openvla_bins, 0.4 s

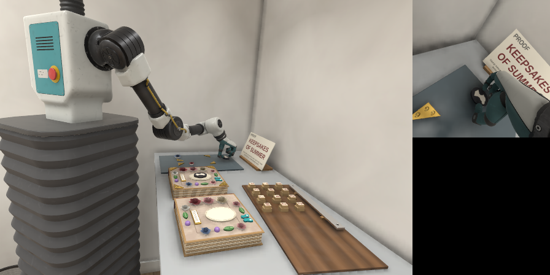R 112 116 1215, -6 97 23, 87 -7 50, 21, tips 17 21 107, 17 71 108, 7 44 63, -10 41 57, -22 42 51. Base. Camera 398, 5 -97 -23

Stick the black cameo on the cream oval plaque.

137 101 110 129 112 124 17 128 128 128 128 128 128 128 129 127 128 129 127 128 128 128 128 128 128
